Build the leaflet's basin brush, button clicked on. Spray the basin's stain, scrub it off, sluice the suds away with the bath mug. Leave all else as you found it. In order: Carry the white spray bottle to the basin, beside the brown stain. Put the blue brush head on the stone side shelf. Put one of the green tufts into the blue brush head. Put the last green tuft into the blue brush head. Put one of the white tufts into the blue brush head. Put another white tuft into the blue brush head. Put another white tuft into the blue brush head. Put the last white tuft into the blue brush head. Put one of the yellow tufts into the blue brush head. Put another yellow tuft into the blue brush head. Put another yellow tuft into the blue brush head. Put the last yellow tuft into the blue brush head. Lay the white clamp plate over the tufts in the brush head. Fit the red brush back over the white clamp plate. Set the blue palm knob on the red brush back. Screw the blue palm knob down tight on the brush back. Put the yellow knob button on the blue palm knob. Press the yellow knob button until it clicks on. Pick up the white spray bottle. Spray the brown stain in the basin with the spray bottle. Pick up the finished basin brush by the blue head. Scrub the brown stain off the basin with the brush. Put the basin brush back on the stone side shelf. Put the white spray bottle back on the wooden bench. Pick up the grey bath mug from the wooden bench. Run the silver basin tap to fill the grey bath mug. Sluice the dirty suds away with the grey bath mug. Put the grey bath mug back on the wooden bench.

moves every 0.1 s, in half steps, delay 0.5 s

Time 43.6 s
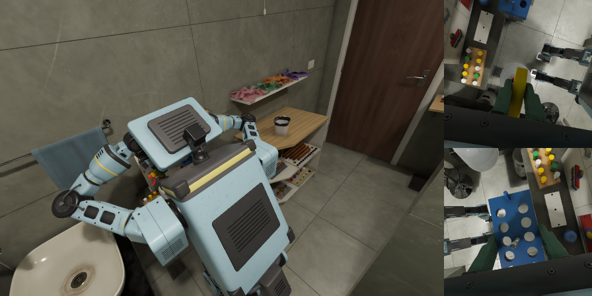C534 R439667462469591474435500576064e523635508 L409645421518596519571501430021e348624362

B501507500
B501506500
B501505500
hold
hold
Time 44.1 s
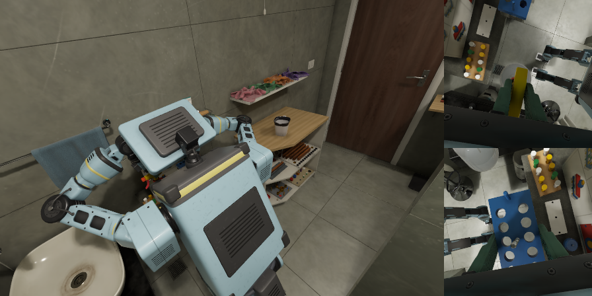C534 R433667459469591474435500576064e517635504 L403645417518596519571501430021e342624359

hold
hold
hold
L479508491497482500500
L458518482495464503500
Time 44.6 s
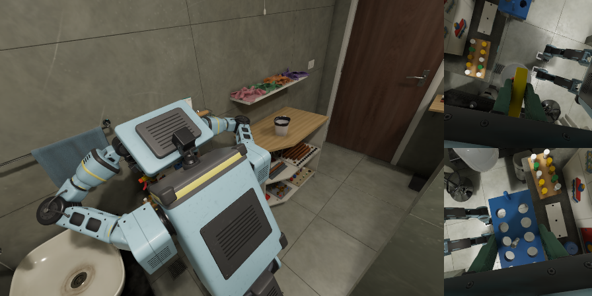C534 R431667458469591474435500576064e516635503 L401645416518596519571501430021e340624358

L443524476495454503500
L437524473493448505500
L433522473493446505500
L433520473493446505500
L433518473495446506500
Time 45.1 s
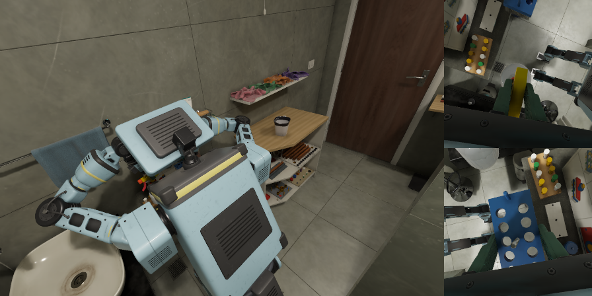C534 R431667458469591474435500576064e516635503 L397647414515597520580500439021e339625354

L431516471497444508500
L431514469497444508500e502500446
L429512467497446508500
L429510467498446506500
L429510467499446507500
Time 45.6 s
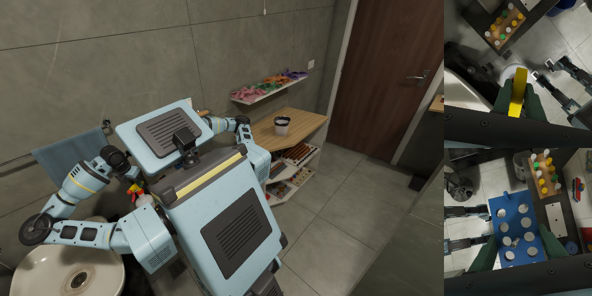C534 R431667458469591474435500576064e516635503 L379653407501598519599502485021e338628339

L429510467499446507500
L429510467499446507500
L432510467501446508500
L432512464501446508500
L430514466502444507500
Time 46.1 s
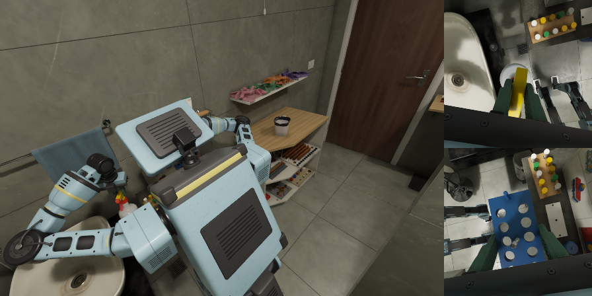C534 R431667458469591474435500576064e516635503 L360656399486598514593508536021e338630325

L430516466502444507500
L433516465503446505500e509506469
L434518464503446505500
L433520463503446505500
L434526464503446505500
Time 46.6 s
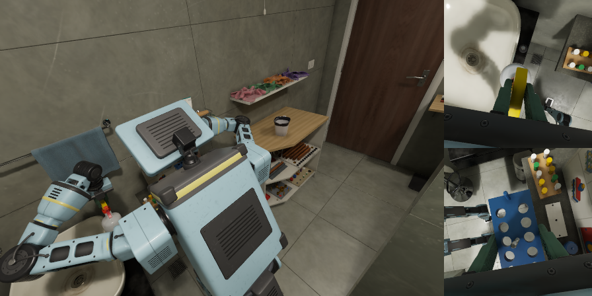C534 R431667458469591474435500576064e516635503 L341660389475597505562512578021e340633316

L434528464505446507500
L436532465506446505500
L439536465506446502500
L440542466506446502500
L442546464506446502500
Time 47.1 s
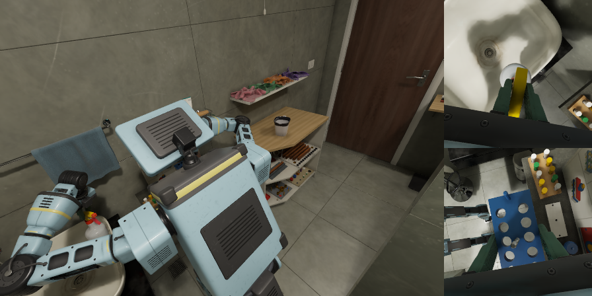C534 R431667458469591474435500576064e516635503 L322666380471596494515511598021e342636309

L444550464506446502500
L447556466507448501500
L452560470507452501500e499508502
L469558481504470501500e499504502
L488550493503488500500
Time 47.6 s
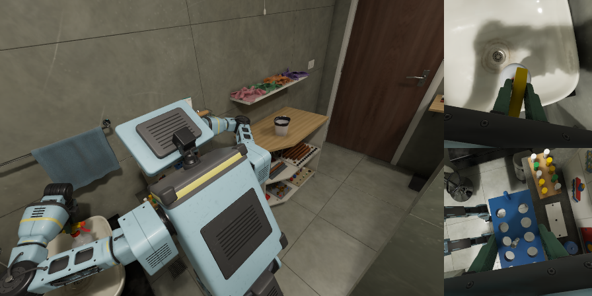C534 R431667458469591474435500576064e516635503 L305677370474596485465505593021e343639306

L498530499500496500500
L500510500
hold
hold
hold
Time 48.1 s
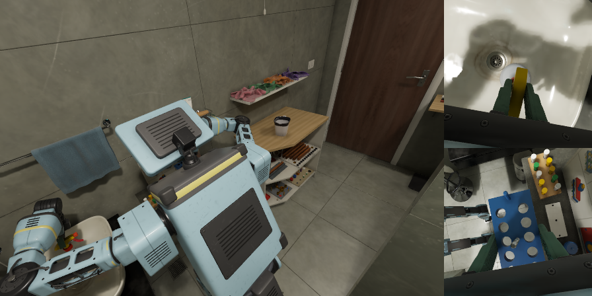C534 R431667458469591474435500576064e516635503 L295692364480596483435500576021e343642306

L502502501
L502506501
L500508500
L500508500
L500510500
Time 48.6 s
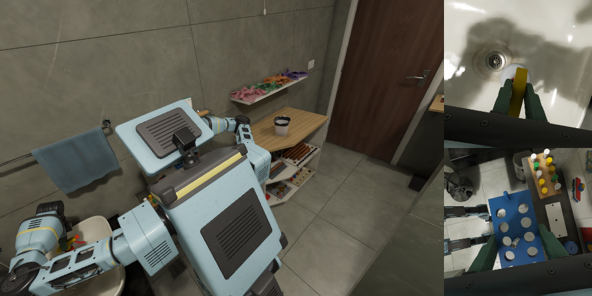C534 R431667458469591474435500576064e516635503 L295694364480596482434501576021e343642306

L500510500
L501510498
L500498500
hold
hold
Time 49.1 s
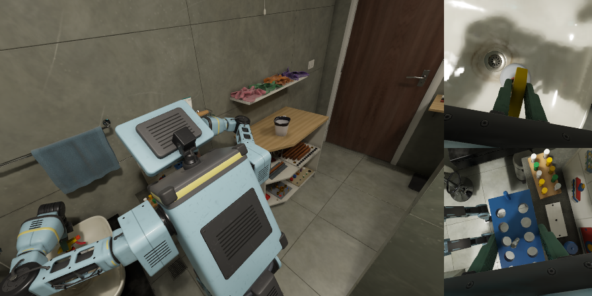C534 R431667458469591474435500576064e516635503 L295696364480596482435501576021e343643306

hold
hold
hold
L500500500500500500531
hold
